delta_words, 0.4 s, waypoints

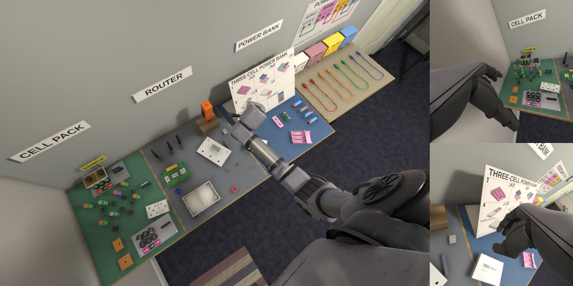R 148 824 437, -1 100 -4, 31 4 95, 26, tips 15 26 124, 22 67 125, 5 68 125, -11 40 66, -27 38 59. L -243 692 -223, 1 96 30, 92 11 -37, 96, tips 15 12 123, 26 -105 124, 5 -106 125, -16 -106 122, -40 -102 103. Base. Camera 1018, 0 93 36, 100 0 0

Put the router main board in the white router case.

R right 0 tipaway 0 open 1t500500500i500500500m500500500r500500500l500500500 L right 0 B451498623
